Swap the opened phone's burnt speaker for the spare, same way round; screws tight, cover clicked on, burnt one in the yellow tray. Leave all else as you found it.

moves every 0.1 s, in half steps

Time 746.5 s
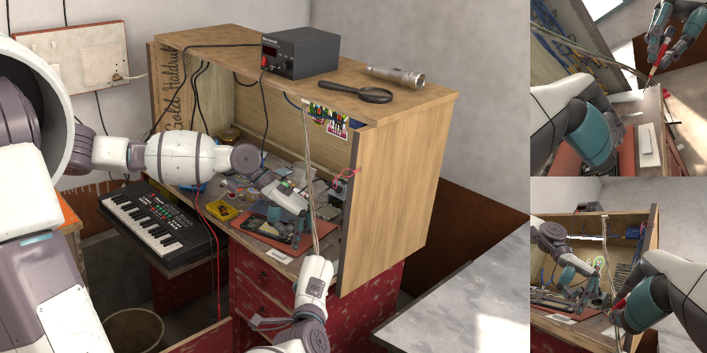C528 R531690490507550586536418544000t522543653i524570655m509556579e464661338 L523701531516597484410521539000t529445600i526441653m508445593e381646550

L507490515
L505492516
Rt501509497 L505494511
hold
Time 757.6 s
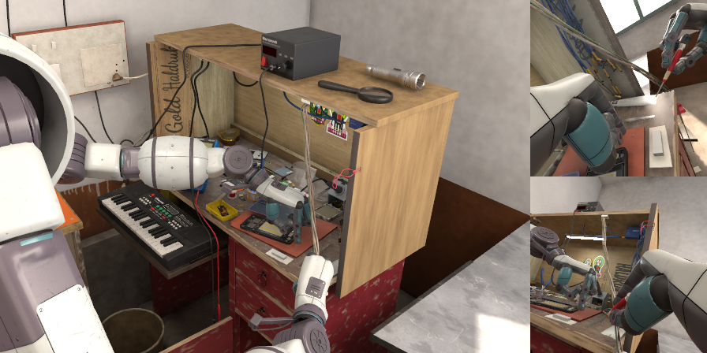C528 R531690490507550586536418544000t521543653i524570655m509556579e464661338 L525700535529593477412536531000t529446600i526441653m508445593e376650548

hold
hold
L496482519515492486500
L493464538529484474500e444502513
L496456541536480467500
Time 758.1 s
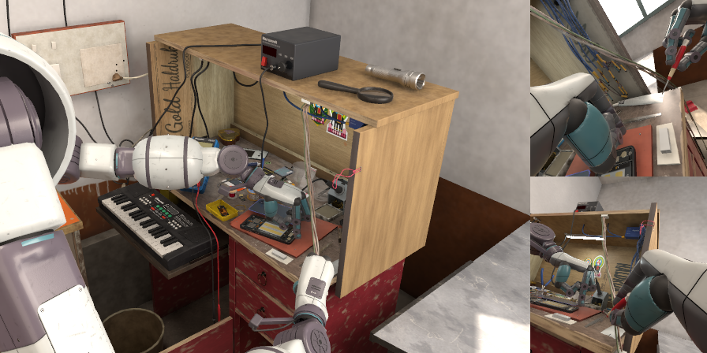C528 R532690490507550586536418544000t521543653i524570655m509556579e464661338 L525697539538592487413540530000t529446600i526441653m508445593e371650549

L504458528535480465500
L511472514535480465500
L520472509535480465500
L523474506535480465500
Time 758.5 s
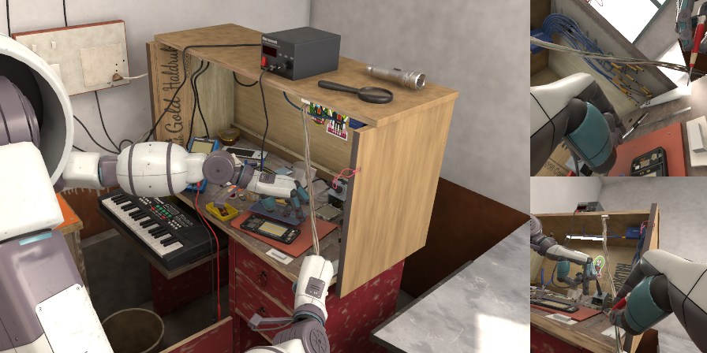C528 R531690490507550586536418544000t521543653i524570655m509556579e464661338 L527690544556582511419551530000t529446600i526441653m508445593e363657542

L528476510536480467500
L542478513534480468500
L559478517531482470500
L568486513527484475500
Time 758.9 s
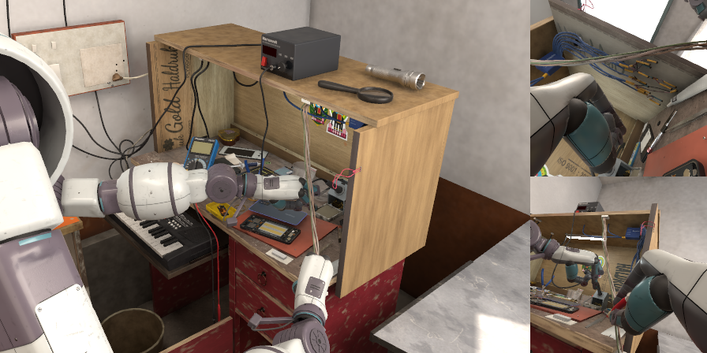C528 R531690490507550586536418544000t521543653i524570655m509556579e464661338 L537683548571560538429562533000t529446600i526441653m508445593e368668525

L570498509523486480500
L570514498518488484500
L567522490512492490500
L544518491
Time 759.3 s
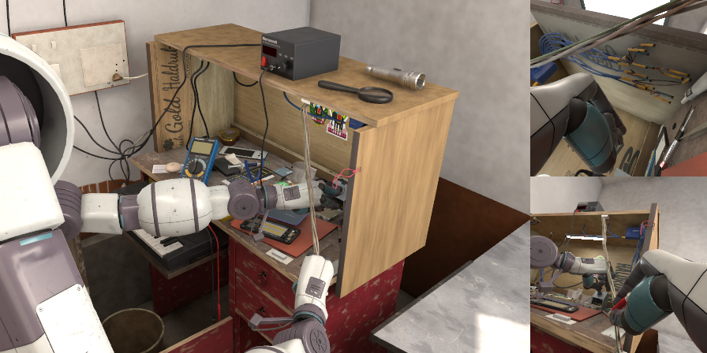C528 R531690490507550586536418544000t521543653i524570655m509556579e464661338 L551684549573546550434566536000t529446600i526441653m508445593e382669514

hold
L500502500
hold
L496500498
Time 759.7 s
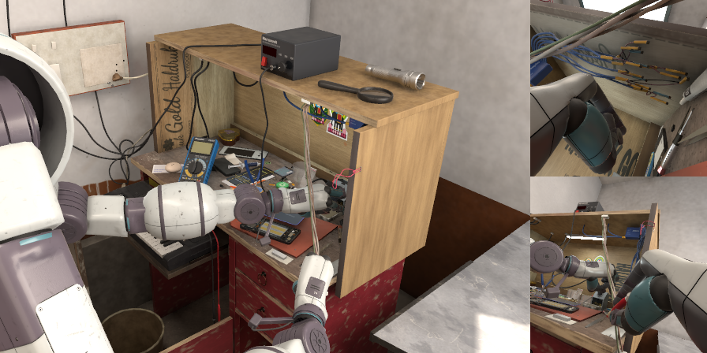C528 R531690490507550586536418544000t521543653i524570655m509556579e464661338 L553684549573545551434566536000t529446600i526441653m508445593e385669512

L472506494493498504500
L443510489488494510500
L428510485482490516500
L430506481479488519500
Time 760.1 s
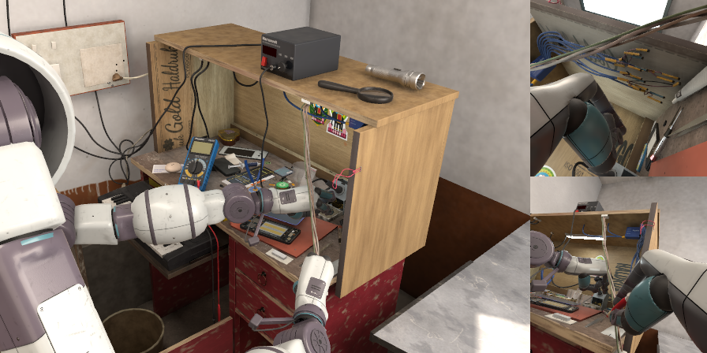C528 R531690490507550586536418544000t521543653i524570655m509556579e464661338 L544686547568554550429564529000t529446600i526441653m508445593e378674505

L440506482471486526500e494530385
L448508482466482532500e514520389
L455506479462480534500e525508417
L459508477464480536500e524500456
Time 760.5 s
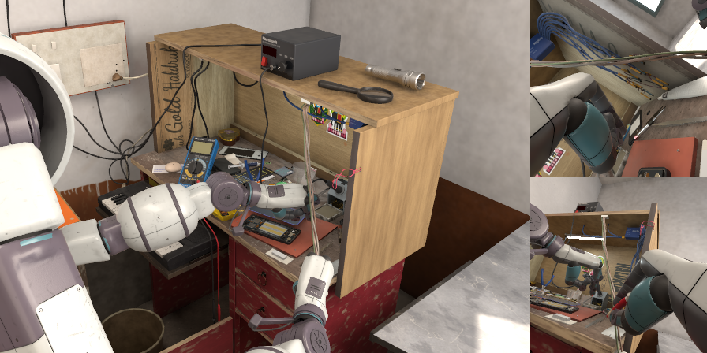C528 R531690490507550586536418544000t521543653i524570655m509556579e464661338 L531689542550576541415552508000t529446600i526441653m508445593e377678486

L465506475462480537500e527494487
L472506475462480537500e528490513
L476504475461480535500e530486535
L478504474462480534500e528484551
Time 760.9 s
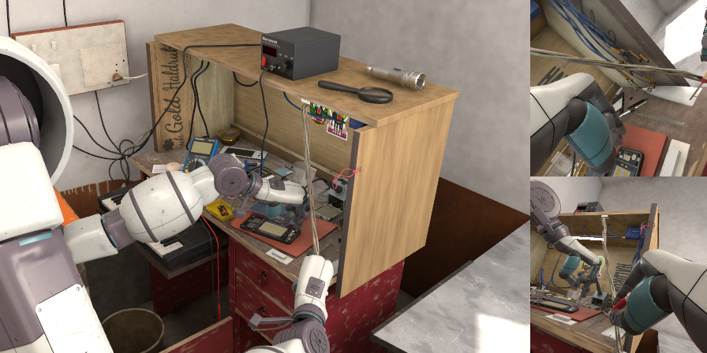C528 R531690490507550586536418544000t521543653i524570655m509556579e464661338 L524691538529592527406533487000t529446600i526441653m508445593e382677487

L481508479462476529500e525482553
L486508485465470523500e523482550
L494508494468462513500e516486540
L497510499473458506500e510490530
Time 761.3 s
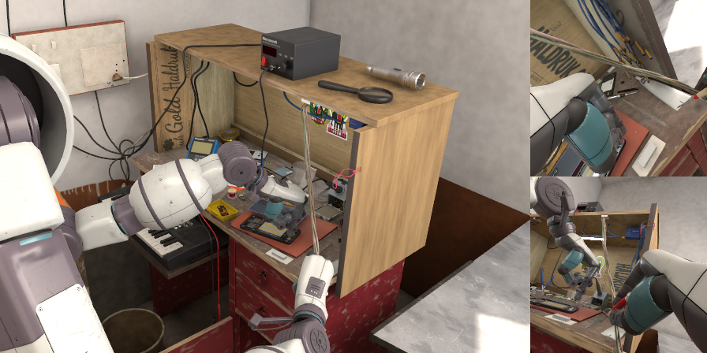C528 R531690490507550586536418544000t521543653i524570655m509556579e464661338 L519693533508600504409508461000t529446600i526441653m508445593e385674496

L501508504477454501500e506492524
L501506502478456500500e505492523
L499506503486470500500
hold
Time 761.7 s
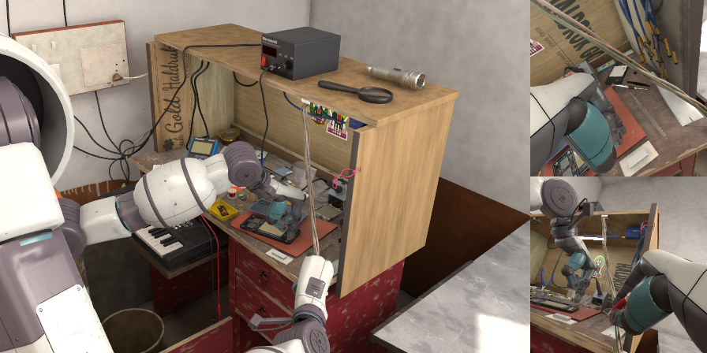C528 R531690490507550586536418544000t521543653i524570655m509556579e464661338 L519694533508599491424500436000t529446600i526441653m508445593e387673500

hold
hold
Lt500499502i499495501
Lt499501521i497480505
